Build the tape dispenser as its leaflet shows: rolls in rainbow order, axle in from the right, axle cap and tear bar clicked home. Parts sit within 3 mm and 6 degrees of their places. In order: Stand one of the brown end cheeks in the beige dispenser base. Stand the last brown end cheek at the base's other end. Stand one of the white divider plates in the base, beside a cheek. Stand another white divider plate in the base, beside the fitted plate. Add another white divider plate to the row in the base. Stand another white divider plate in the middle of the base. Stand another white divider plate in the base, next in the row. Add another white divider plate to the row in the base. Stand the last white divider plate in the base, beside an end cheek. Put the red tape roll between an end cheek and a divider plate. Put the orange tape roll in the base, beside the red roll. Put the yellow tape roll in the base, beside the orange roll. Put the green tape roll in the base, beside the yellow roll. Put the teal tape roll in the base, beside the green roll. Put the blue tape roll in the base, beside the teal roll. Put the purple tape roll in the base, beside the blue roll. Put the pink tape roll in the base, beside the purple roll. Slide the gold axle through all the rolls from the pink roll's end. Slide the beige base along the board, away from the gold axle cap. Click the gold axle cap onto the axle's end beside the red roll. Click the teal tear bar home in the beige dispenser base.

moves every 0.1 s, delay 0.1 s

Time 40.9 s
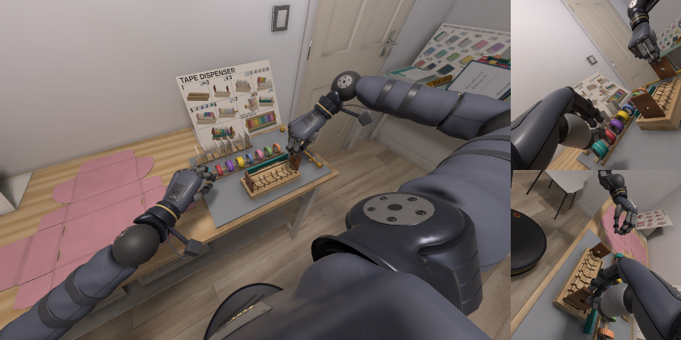C549 R533595355493599510412499452001t515539624i523556625m506554625r490542556l478542551e612544310 L465598326526570566475571434005t515464625i521443625m504443626r487442622l472441609e387602227 E466549

R500500499502497499500
R500500499501496499500
R499502500501497499500
R499504501
R500504500
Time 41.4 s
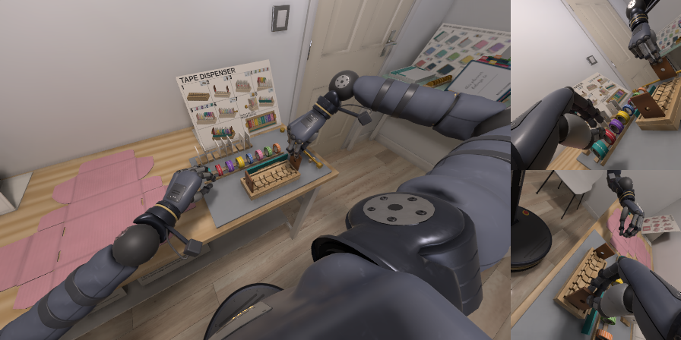C549 R533596355494599513415502447001t515539624i523556625m506554625r490542556l478542551e611545311 L465598326526570566475571434005t515464625i521443625m504443626r487442622l472441609e388602227 E466549

R500504499
R498503498
R496502498
R497503498
R499504499
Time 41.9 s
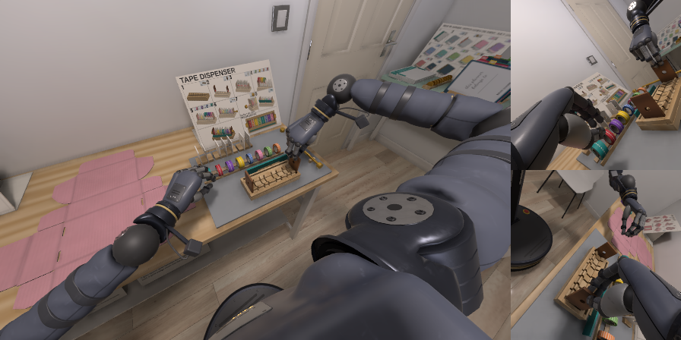C549 R533598354494599513415502447001t515539624i523556625m506554625r490542556l478542551e611545311 L465598326526570566475571434005t515464625i521443625m504443626r487442622l472441609e387602227 E466549

R502503499499500501500
R505502499498500503500
R506501500498500504500
R504501503496500503500
R502502505493500502500
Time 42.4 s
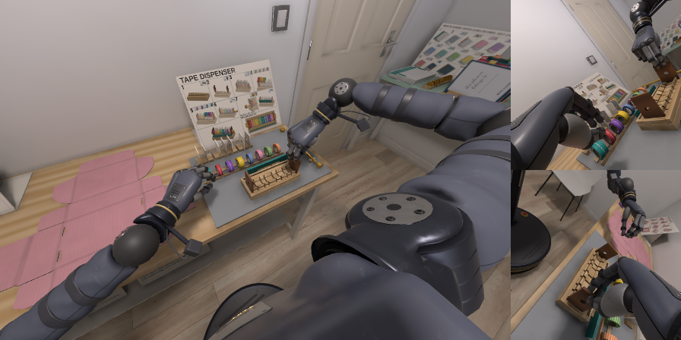C549 R534599354490599510415497447001t515539624i523556625m506554625r490542556l478542551e611544310 L465598326526570566475571434005t515464625i521443625m504443626r487442622l472441609e387602227 E466549

R499503506493500500500
R498503505494501498500
R498504503496501497500
R499504502
R499504501
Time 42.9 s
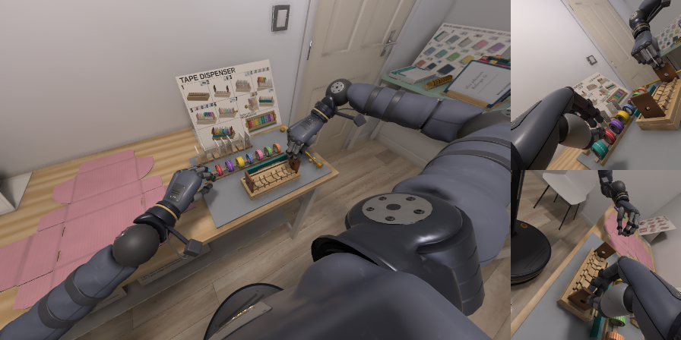C549 R534601356492600499415493448001t515539624i523556625m506554625r490542556l478542551e609549315 L465598326526570566475571434005t515464625i521443625m504443626r487442622l472441609e387602227 E466549

R500502500
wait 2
Rt500512495i499494497m499494497r500501500
Rt500504499i500498499m500498499
Rt500499500i500501500m500501500r500499500
Rt500498500i500502500m500502500r500499500
Rt500497500i500503500m500503500
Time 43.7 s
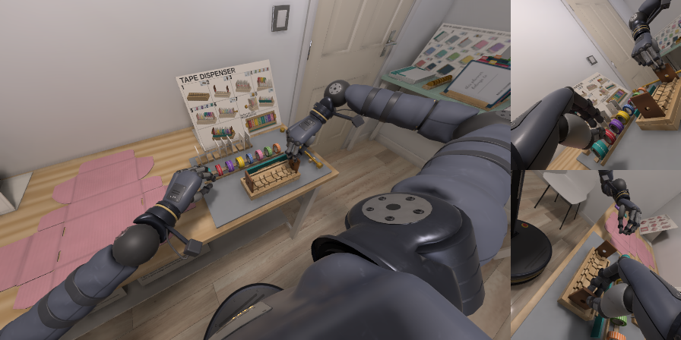C549 R534602356492600499415493448004t515537625i523557625m506556625r490542556l478542551e609549315 L465598326526570566475571434005t515464625i521443625m504443626r487442622l472441609e387602227 E466549

Ri500503500m500503500
Rt500498500
Ri500500501r500498503l500499501
R500498500i500499500r500499506l501498505
R500488500i500499500l500498504
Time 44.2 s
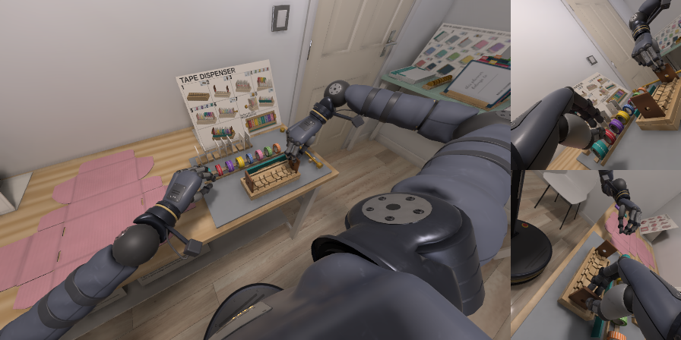C549 R534602356492600499415493448009t515535625i523559626m506559625r490540559l478541552e609549315 L465598326526570566475571434005t515464625i521443625m504443626r487442622l472441609e387602227 E466549

R497479500t500499500i500501500m500501500r500500503l501499506
R485481502r500500502
R471488505499500500500m500501500r500500502l501499504
R459496508r500500502l500500502
R451501509499501501500r500500502l500500501e470524530
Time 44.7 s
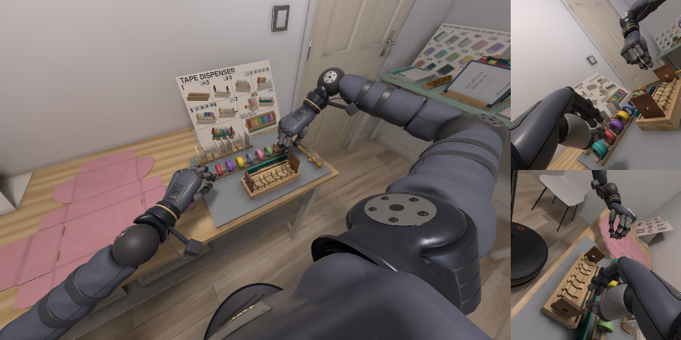C549 R525594358492600499415492448011t515534625i523560626m506560625r490540564l479539559e605553319 L465598326526570566475571434005t515464625i521443625m504443626r487442622l472441609e387602227 E466549

R448503509499501501500r500500502e465522530
R449502509
R449503508500501500500
R449503508499501501500
R449503509499501501500
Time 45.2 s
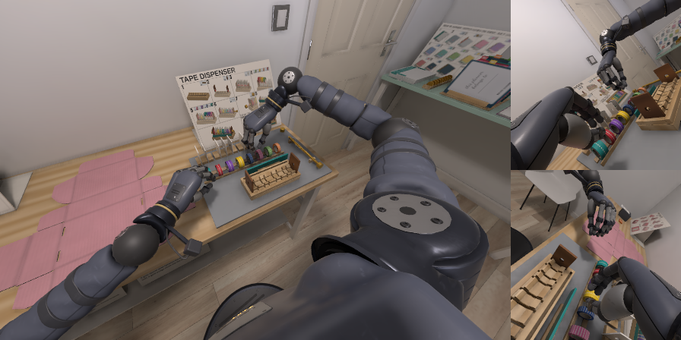C549 R493595363491600496414490450011t515534624i523560626m506560625r490540566l479539559e580567338 L465597326526570566475571434005t515464625i521443625m504443626r487442622l472441609e387602227 E466549

R449503509
R449503509500501500500
R449503509500501501500
R449503509500501501500
R450503509500501501500
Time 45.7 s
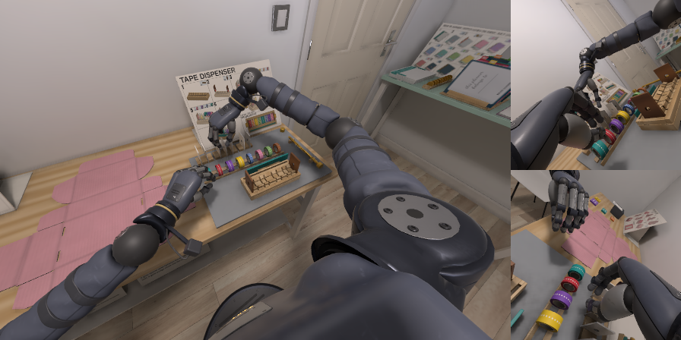C549 R465597369491599495413489451011t515534624i523560626m506560625r490540566l479539559e553571346 L465597326526570566475571434005t515464625i521443625m504443626r487442622l472441609e387602227 E466549

R451503508500501501500e454495504
R455505508500501501500
R466511507500501501500
R479518504
R491520502
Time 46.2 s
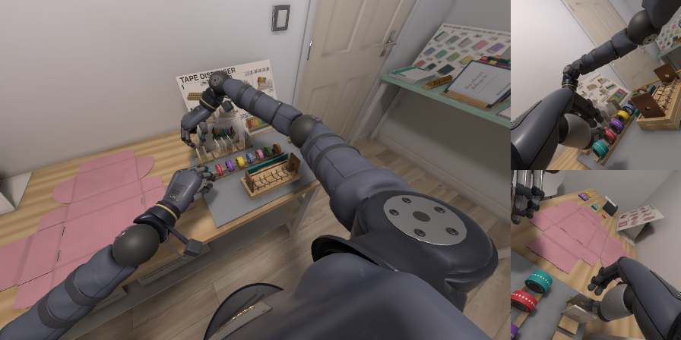C549 R444602372490599494413488453011t515534624i523560626m506560625r490540566l479539559e532570347 L465598326526570566475571434005t515464625i521443625m504443626r487442622l472441609e388602227 E466549

R498519501
R500512500
hold
R500499500
hold
hold
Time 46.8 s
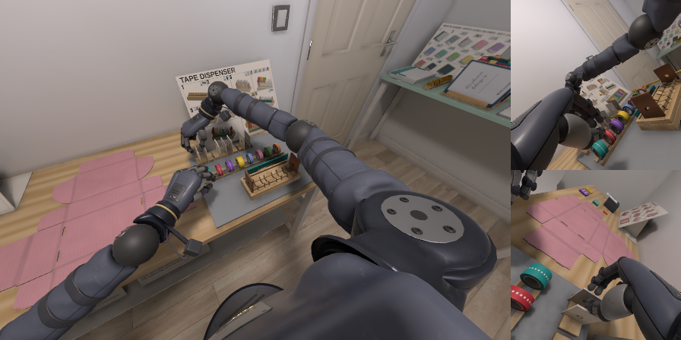C549 R443607373489599494413488453011t515534624i523560626m506560625r490540566l479539559e531573346 L465598326526570566475571434005t515464625i521443625m504443626r487442622l472441609e387602227 E466549

hold
R500499500
R500498500500501500500t500505500i500495500m500496500
Ri500494500m500495500
Rt500505500i500493500m500495500
Rt500505500i500494500m500495500
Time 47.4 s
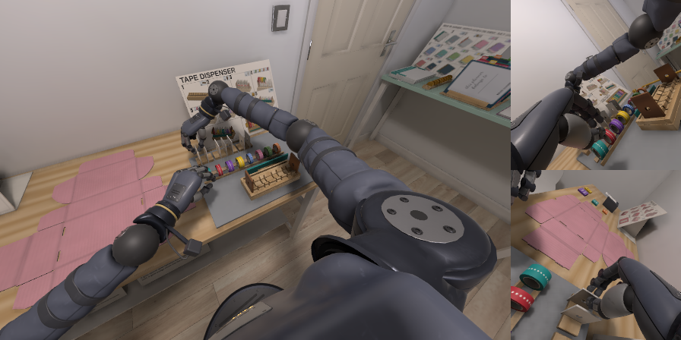C549 R443607373489599494412488453002t515538625i524555626m506556626r490540566l479539559e531572346 L465598326526570566475571434005t515464625i521443625m504443626r487442622l472441609e387602227 E466549

R500498500t500505500m500495500
R500487500t501506498i499496498m500497499
R502476497t501513494i498493496m499495496r500500497l500500497
R511471483500500499500t502518492i498492496m499493495l501500497
R522473471501501498500r500500497e534494504
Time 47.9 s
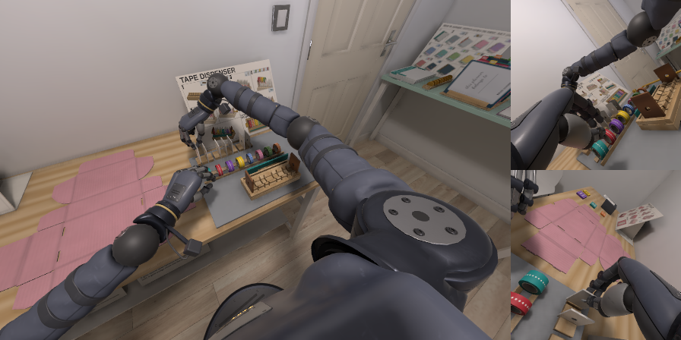C549 R444600371489599494412488454000t515540624i523553625m506554625r490540564l479539558e532570346 L465598326526570566475571434005t515464625i521443625m504443626r487442622l472441609e388602227 E466549

R536480473i498491497r500500497l501501498e546496502
R546488480501501499500l500500498e552498498
R552495490501501500500r500500497l500500498
R554499498501500501500r500500497l500500498
R555501503501500501500
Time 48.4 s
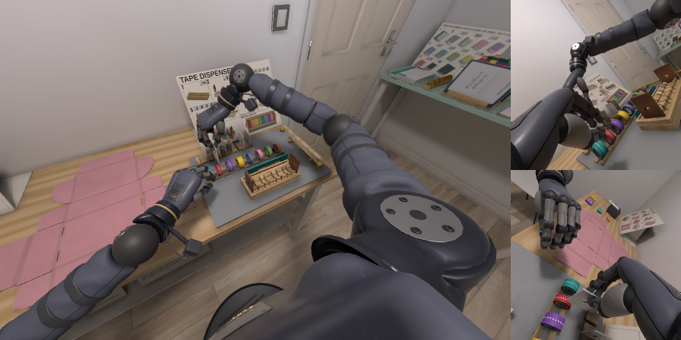C549 R469592361490599498411490455000t515540624i524553626m506554625r491540560l479540554e563569345 L465597326526570566475571434005t515464625i521443625m504443626r487442622l472441609e387602227 E466549

R556501503501500501500r499501497l500501498
R556500503502500501500
R555500503
R554500502501500500500i498491496r500501499l500501499e544483476
R554500502502500500500
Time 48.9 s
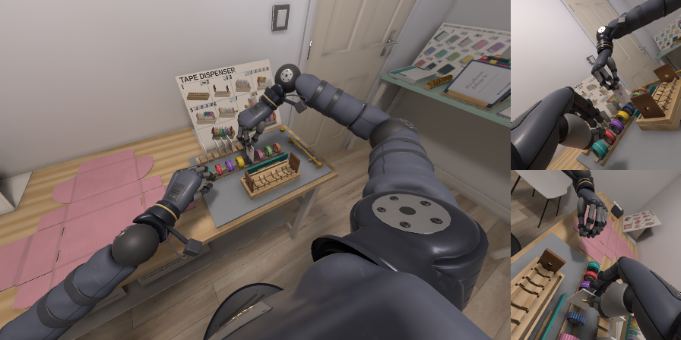C549 R500592362488599502411490455000t515540624i524552626m506554625r490541557l478541552e589563333 L465597326526570566475571434005t515464625i521443625m504443626r487442622l472441609e387602227 E466549

R553501500
R550502496501500499500r500502499
R539503489502500497500
R527504482502500495500
R517505478501500493500
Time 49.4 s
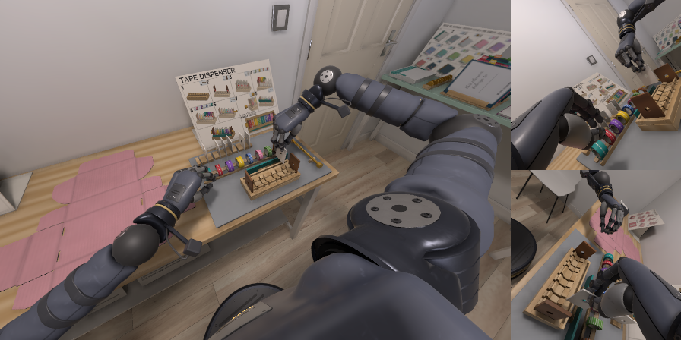C549 R524594358492599506411495455000t515540624i524552625m506554625r490543556l478542551e606551318 L465598326526570566475571434005t515464625i521443625m504443626r487442622l472441609e387602227 E466549

R510505479500500494500
R505503488500500496500
hold
R500500500
hold
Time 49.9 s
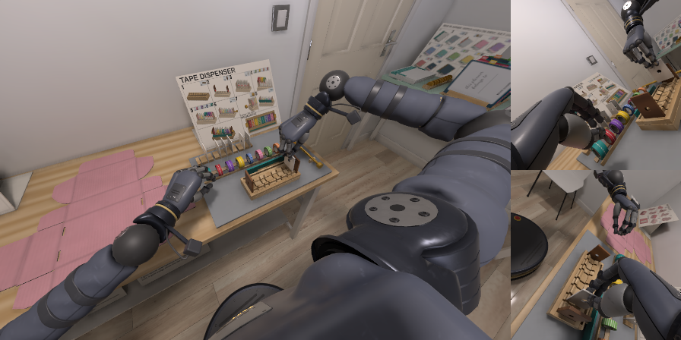C549 R527595352498600507411501455000t515540624i524552625m506554625r490543556l478542551e609548314 L465598326526570566475571434005t515464625i521443625m504443626r487442622l472441609e387602227 E466549

hold
R500501500500501501500
R500502500
R500502499501502501500
R500502499501502501500
R500502499
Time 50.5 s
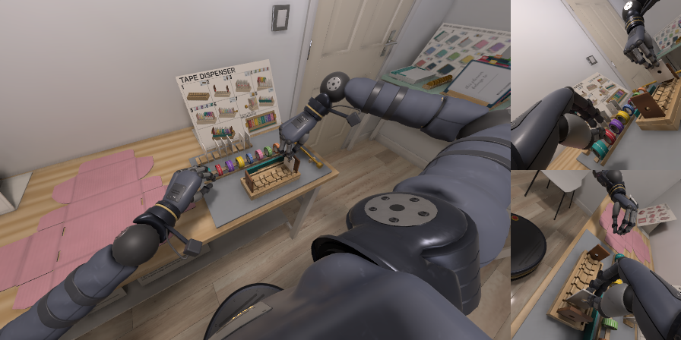C549 R527596352497600507410500457000t515540624i524552625m506554625r490543556l478542551e610547313 L465598326526570566475571434005t515464625i521443625m504443626r487442622l472441609e387602227 E466549

R500503500
R501504501
R501505501501501500500
R501505500
R500504499501500501500
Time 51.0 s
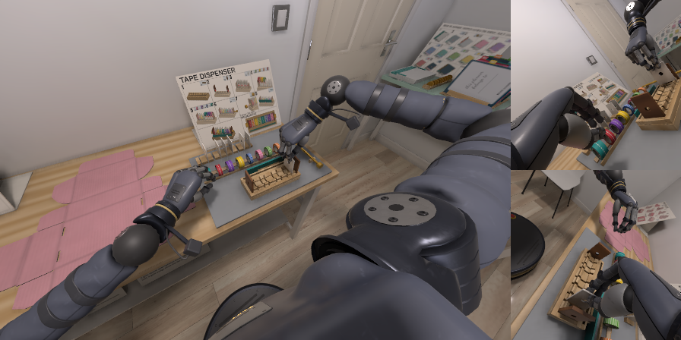C549 R527598352497600508409500458000t515540624i524552625m506554625r490543556l478542551e610546312 L465598326526570566475571434005t515464625i521443625m504443626r487442622l472441609e387602227 E466549

R500502497502499501500
R500501497503499501500
R500502497502500501500
R501504498501500502500
R503503499499500503500
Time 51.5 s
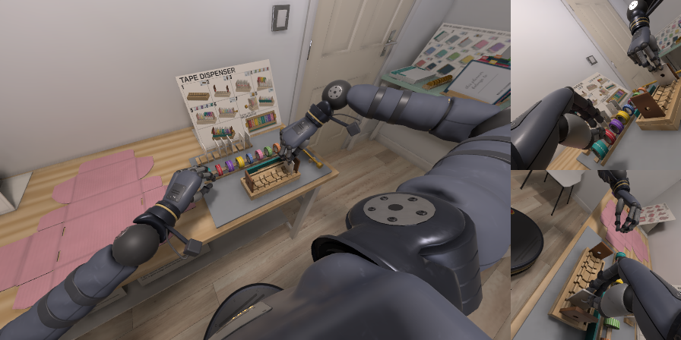C549 R527599351495599511410500457000t515540624i524552625m506554625r490543556l478542551e611544310 L465597326526570566475571434005t515464625i521443625m504443626r487442622l472441609e387602227 E466549

R505501499497500504500
R504501502496500504500
R503502505494500503500t503517493i497491496
R501502505493500502500
R499503505493500499500
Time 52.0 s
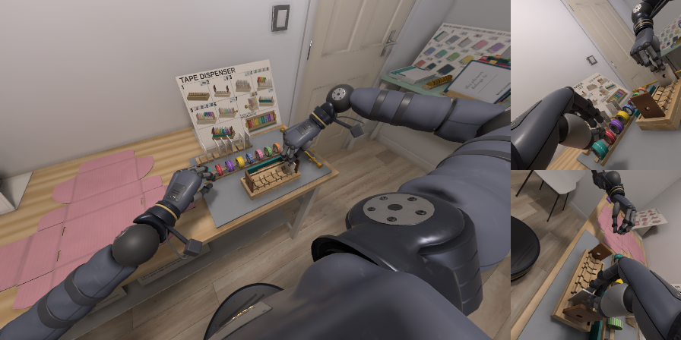C549 R529601352488599504410491458000t515540624i523552625m506554625r490543556l478542551e611545311 L465597326526570566475571434005t515464625i521443625m504443626r487442622l472441609e387602227 E466549

R498504504495500497500
R499504503497500498500
R500504501
R500503500
hold
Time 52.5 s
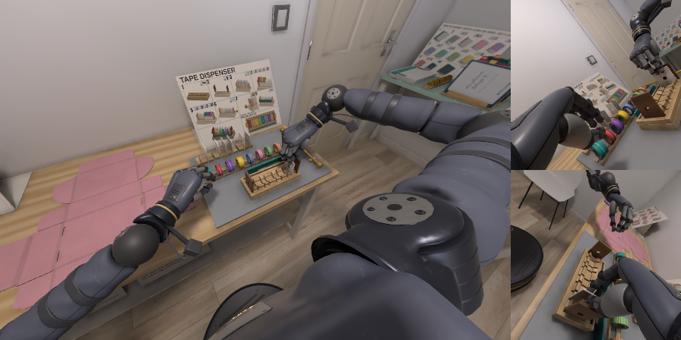C549 R529603354490599497410490458000t515540624i523553625m506554625r490543556l478542551e609548314 L465598326526570566475571434005t515464625i521443625m504443626r487442622l472441609e387602227 E466549

hold
Rt502512496i499493498m500495498
Rt501503499i500498499m500498499
Rt500499500i500501500m500501500
Rt500498500i500502500m500502500
Rt500498500i500503500m500503500
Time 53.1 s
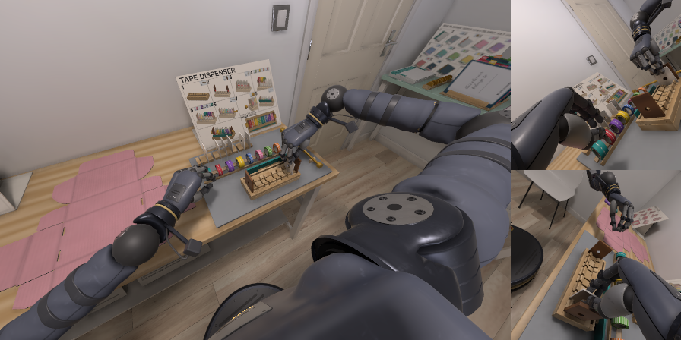C549 R529603354490599497410490458001t515539624i523554626m506555625r490543556l478542551e609548314 L465598326526570566475571434005t515464625i521443625m504443626r487442622l472441609e387602227 E466549

Ri499502500
Rt500498500
hold
R500498500t500497500
R500488500
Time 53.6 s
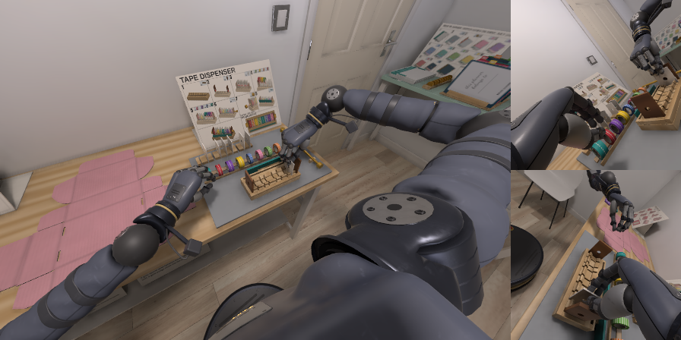C549 R529602354490599497410490458003t515538624i522556626m506557625r490543556l478542551e609548314 L465598326526570566475571434005t515464625i521443625m504443626r487442622l472441609e387602227 E466549

R496479501t500494501i500504500m500502500r500499501l500499501
R483481504t500497501i501504500m500503500r500499502l500498504
R469488508r500498506l500499503
R457496512500499500500r500499504l501498503
R451501514500498501500r500499506l501499504
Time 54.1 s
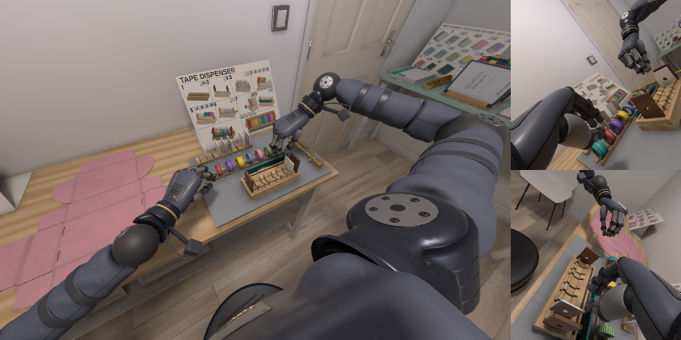C549 R516595357490599497410490458012t514533625i523560626m506560625r490541561l478540555e602557323 L465597326526570566475571434005t515464625i521443625m504443626r487442622l472441609e387602227 E466549

R449502514r500499505e459527533
R448501513499499500500l500501503e455521531
R448502513l500500502e453516528
R449502514500499501500
R450502514
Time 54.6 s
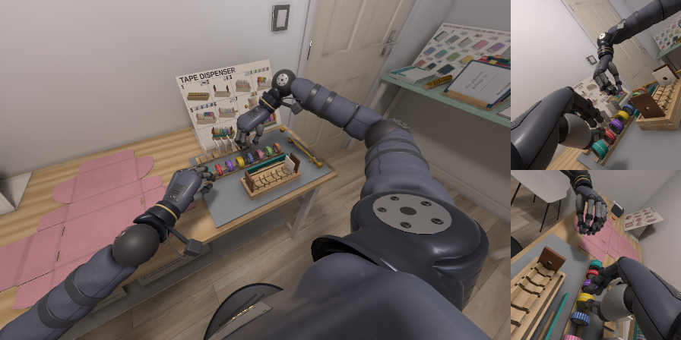C549 R488596365490599495411488455012t515533625i523560626m506560625r490540566l478539559e577568339 L465598326526570566475571434005t515464625i521443625m504443626r487442622l472441609e388602227 E466549

R449503513500499500500
R449502513
R449502514501499501500
R451503514501498501500
R455505513
